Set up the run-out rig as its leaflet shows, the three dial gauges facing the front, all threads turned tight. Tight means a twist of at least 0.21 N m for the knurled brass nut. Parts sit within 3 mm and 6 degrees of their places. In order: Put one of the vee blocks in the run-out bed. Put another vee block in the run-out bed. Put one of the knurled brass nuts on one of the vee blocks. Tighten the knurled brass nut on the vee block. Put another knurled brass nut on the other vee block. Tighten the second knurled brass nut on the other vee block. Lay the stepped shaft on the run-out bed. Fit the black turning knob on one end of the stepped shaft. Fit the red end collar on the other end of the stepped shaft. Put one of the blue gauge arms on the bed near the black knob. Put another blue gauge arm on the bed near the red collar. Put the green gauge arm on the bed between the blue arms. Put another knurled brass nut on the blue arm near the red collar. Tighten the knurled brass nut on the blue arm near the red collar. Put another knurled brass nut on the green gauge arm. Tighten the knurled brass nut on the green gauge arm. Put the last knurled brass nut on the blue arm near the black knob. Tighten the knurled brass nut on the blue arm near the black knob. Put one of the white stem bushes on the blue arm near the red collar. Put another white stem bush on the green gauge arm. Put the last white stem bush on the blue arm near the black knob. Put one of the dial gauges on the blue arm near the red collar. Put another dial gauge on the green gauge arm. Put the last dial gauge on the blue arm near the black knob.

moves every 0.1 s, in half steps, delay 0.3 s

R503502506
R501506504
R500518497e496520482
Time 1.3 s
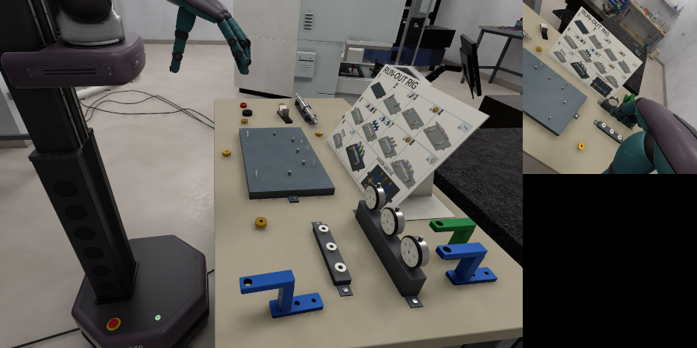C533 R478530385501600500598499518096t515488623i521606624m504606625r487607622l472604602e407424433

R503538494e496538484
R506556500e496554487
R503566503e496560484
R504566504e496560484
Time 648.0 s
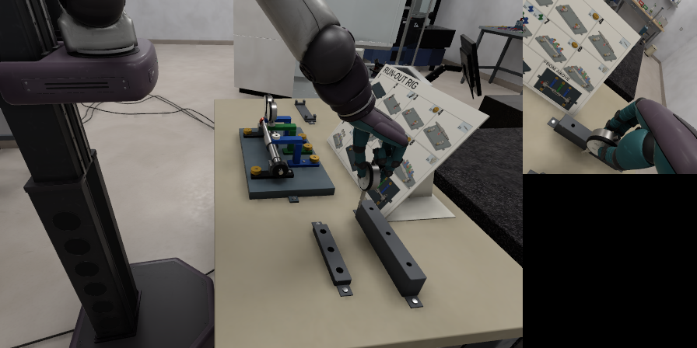C533 R549568370503600499599497514015t515536626i521566628m502565630r490540566l478539560e460451368

R426474613
R426474613501498499500e472480506
R426474613500498497500e475484506
R425474611e480484508
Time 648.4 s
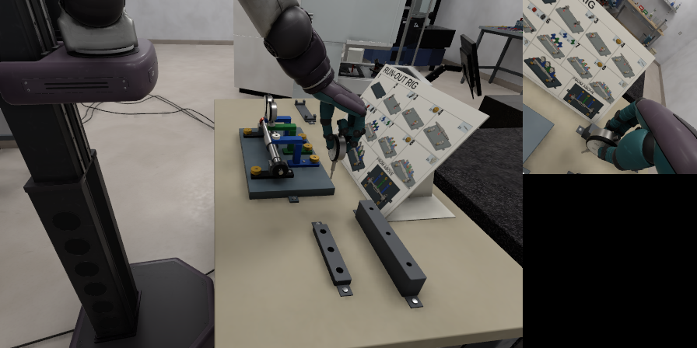C533 R538564386504600499599496514015t515536626i521566628m502565630r490540566l478539560e454446368

R425476611500498497500e490480521
R426476613e498478530
R426476613500498497500e503476537
R429478607e510480538
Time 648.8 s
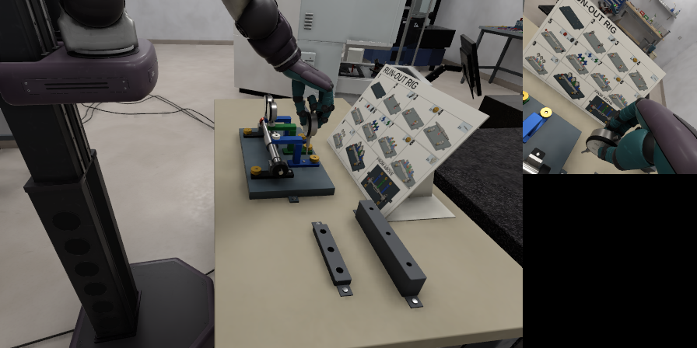C533 R526560405506600499599494515015t515536626i521566628m502565630r490540566l478539560e448442369

R442496586e525500520
R459518561501500499500e542524497
R477522534e540530486
Re524522487
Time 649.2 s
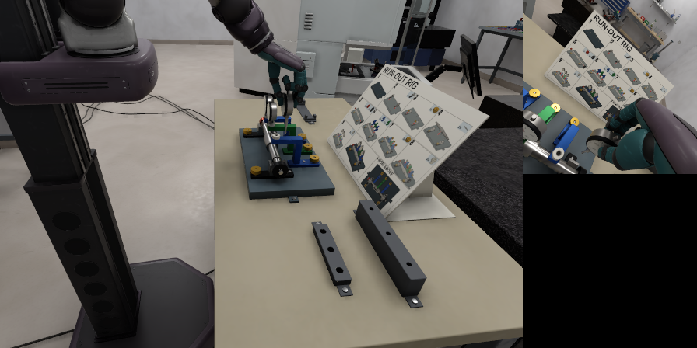C533 R513556425508600499598493516015t515536626i521566628m502565630r490540566l478539560e448437376

R494504506
hold
hold
hold
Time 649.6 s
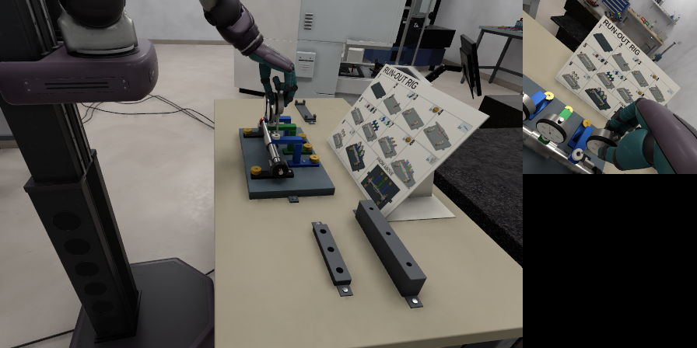C533 R511559429508600500598492516015t515536626i521566628m502565630r490540566l478539560e452440375

R499502504497500503500
R500506508496500507500
R501510510496500507500
R500512508
R497514503
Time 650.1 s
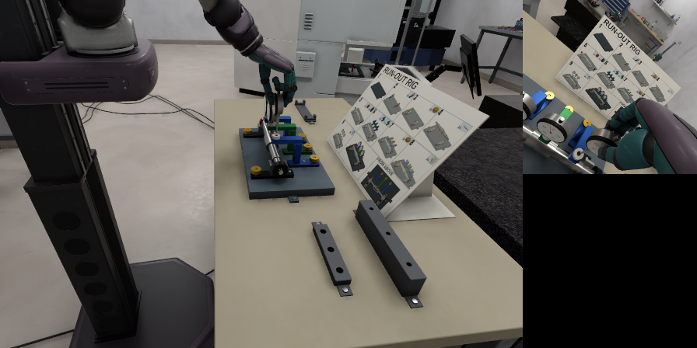C533 R511559429507600499598493516015t515536626i521566628m502565630r490540566l478539560e453441375

R496514501
R496514501
R497514503
R497514503
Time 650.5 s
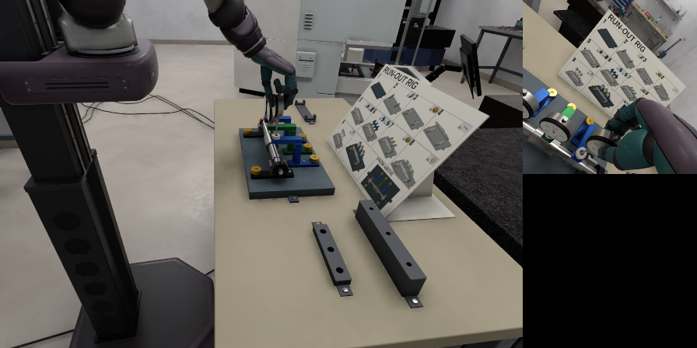C533 R511561430504600498599496516015t515536626i521566628m502565630r490540566l478539560e455441377

R499514501
R497514503
R497514503
R497514503
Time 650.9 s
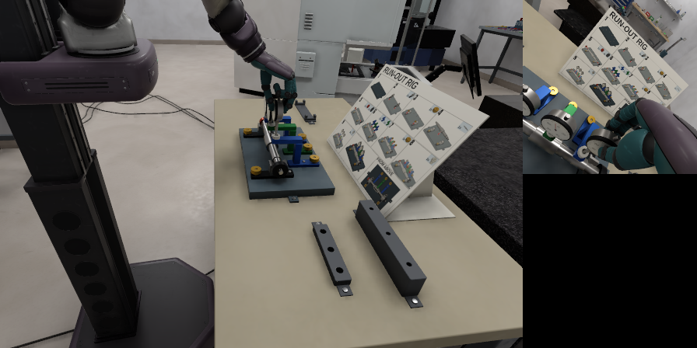C533 R511564430504600497599496516015t515536626i521566628m502565630r490540566l478539560e459444375

R496514501
R496514501
R496514501
R497514503
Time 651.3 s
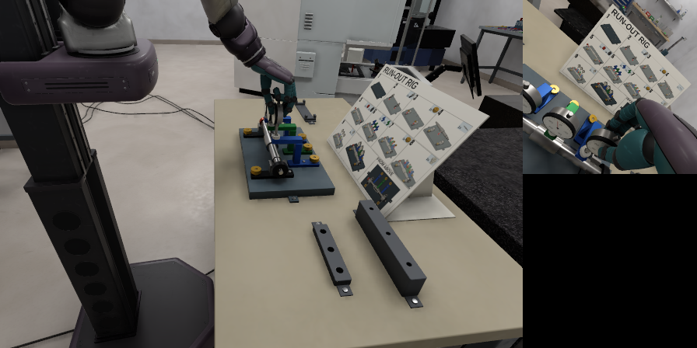C533 R511566430504600498599496516015t515536626i521566628m502565630r490540566l478539560e461446374

R499514501
R497514503
R496514501
R496514501
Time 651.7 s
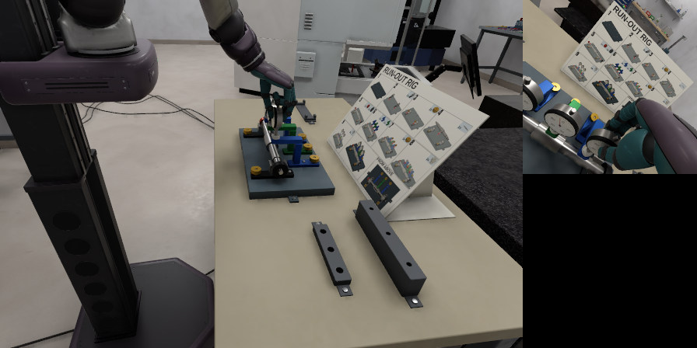C533 R511569430504600498599496516015t515536626i521566628m502565630r490540566l478539560e463449373

R497514503
R497512503
R497508503
hold
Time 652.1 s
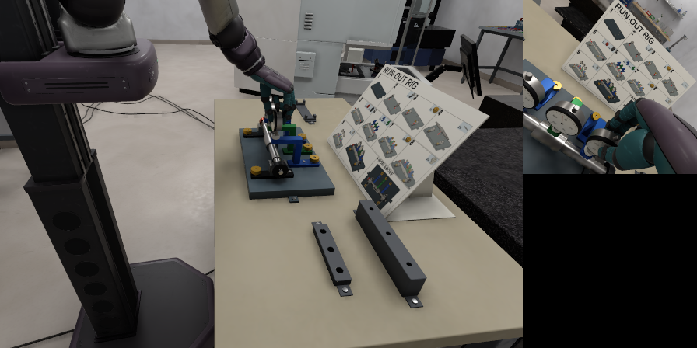C533 R511571430504600498599496516015t515536626i521566628m502565630r490540566l478539560e465452372

hold
Rt496508497i499485496m502484494
R499500501t498504499i500493499m501493498
R499484501t500501500i500501500m500501500e486486503
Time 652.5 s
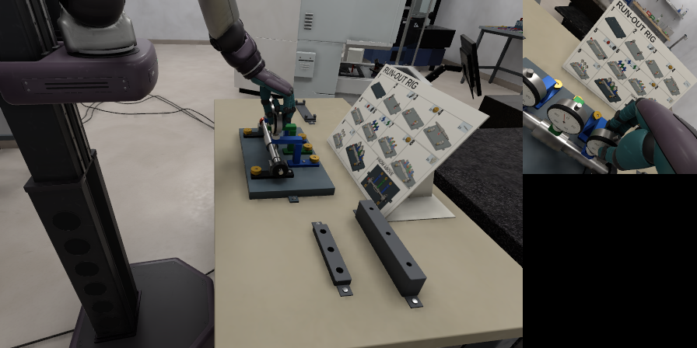C533 R511573430504600497599496516015t515536626i521566628m502565630r490540566l478539560e466454371

R496466501t501501499i500506500m499505500e470464513
R494444500t501500499i499507500m499506500e450440524
R493430496t501489498i500511498m500510497e431422535
R490420479i501507498m502506497e405412541
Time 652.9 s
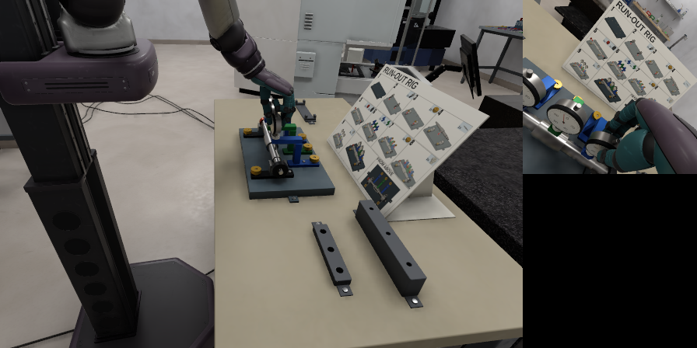C533 R511573430504600497599496516018t514531627i521564627m503564630r490540566l478539560e466453371

R485418459t500493499i502499499m503501497e382408546
R476416442t500499499m503497498e364410556
R472420435i502495500m502496499e362420569
R475428438t500501500e381438573
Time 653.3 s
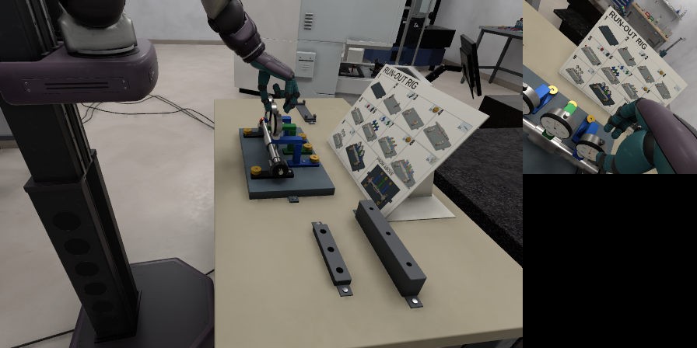C533 R511562429504600497599496516034t515525625i521575626m503573627r490540566l478539560e455441377

R478442449t500501500e411456566
R485464467i500499500e450476541
Re482492518
hold
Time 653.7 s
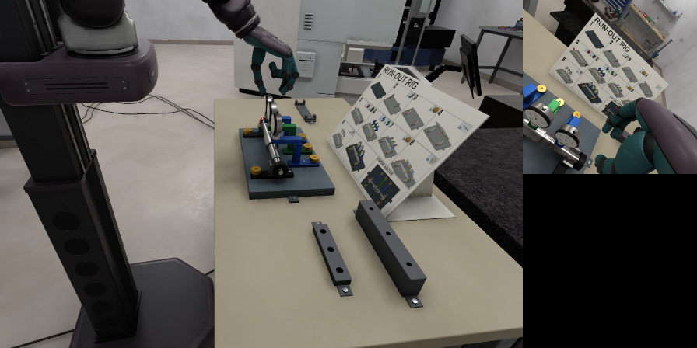C533 R507548418505600497599496516031t515524624i524570626m506570626r490540566l478539560e431426388

hold
hold
hold
hold
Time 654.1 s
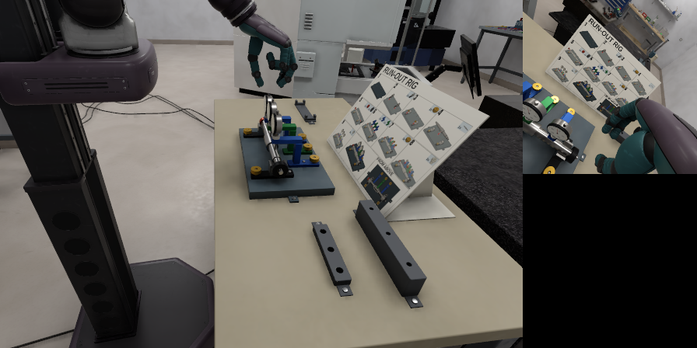C533 R506544414504600498599496516030t515525624i524569626m506569626r490540566l478539560e424423394

hold
hold
hold
hold
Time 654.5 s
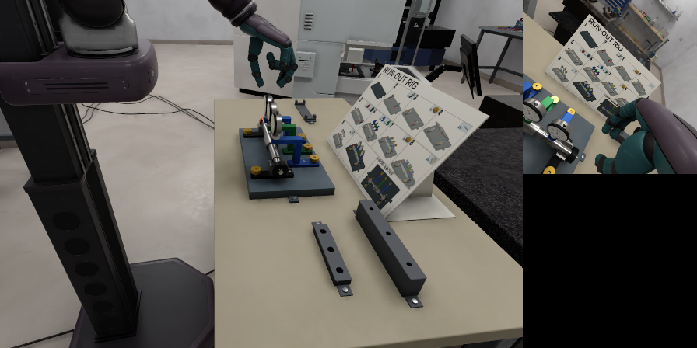C533 R506544414504600498599496516030t515525624i524569626m506569626r490540566l478539560e424423394

hold
hold
hold
hold
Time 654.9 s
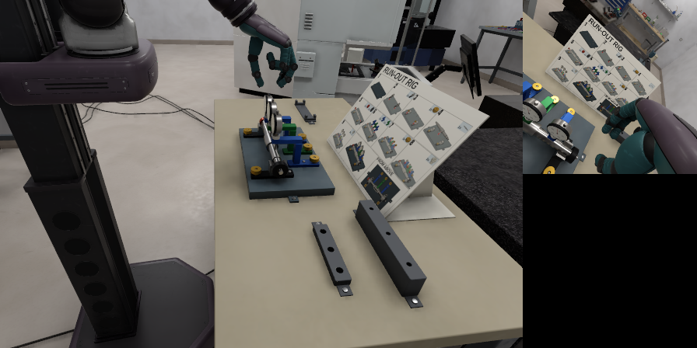C533 R506544414504600497599496516030t515525624i524569626m506569626r490540566l478539560e424423394

done
